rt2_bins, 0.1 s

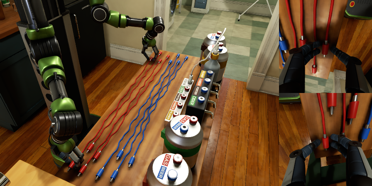R 333 -473 20, 14 1 -99, 99 2 14, 26, tips 0 -22 145, 12 22 147, -12 21 146. L 319 386 19, 15 0 -99, -99 -2 -15, 25, tips 0 21 145, 12 -21 146, -12 -21 147. Base. Camera 760 -804 747, -31 71 -63, 92 40 0

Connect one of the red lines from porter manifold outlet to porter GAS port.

0 128 128 128 128 129 128 203 128 128 128 128 128 128 128 128 128 128 128 128 128 128 128 203 128 128 128 128 128 128 128 128 128 128 128 128
